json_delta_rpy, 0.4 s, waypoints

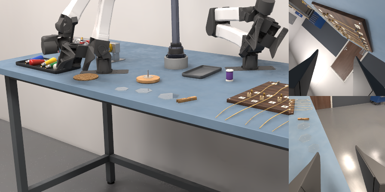R 282 -350 117, 84 43 -32, 50 -84 20, 75. L 268 304 110, 95 -3 -30, -10 91 -41, 75. Camera 1998 -108 461, -96 -1 -28, -1 100 -3

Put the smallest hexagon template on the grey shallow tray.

{"right": {"position": {"x": -1.4, "y": 4.4, "z": -0.5}, "rotation": {"roll": -2.3, "pitch": -0.9, "yaw": 2.1}}}
